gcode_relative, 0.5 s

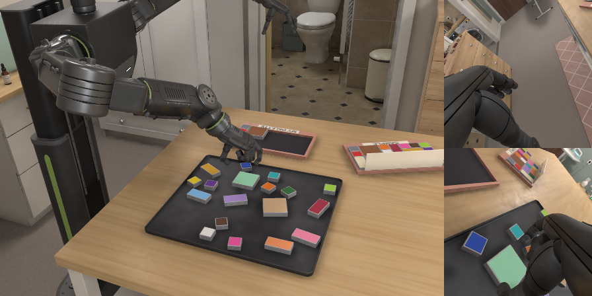R 512 -175 903, 0 0 -100, 99 16 0, 40, tips 13 3 98, 12 76 98, 5 36 62, -8 34 55, -18 33 50. L 539 359 1092, 0 0 -100, -98 -20 0, 81, tips 13 10 103, 18 -89 104, 3 -90 105, -11 -90 102, -24 -88 86. Base. Camera 704 -1089 1496, -22 83 -50, 97 23 -5

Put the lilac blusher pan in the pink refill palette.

T1 G91 G1 X-0.1 Y-70.1 Z-12.5 A-0.1 B0.3 C7.2 S40.1
T2 G91 G1 X-0.4 Y0.0 Z0.2
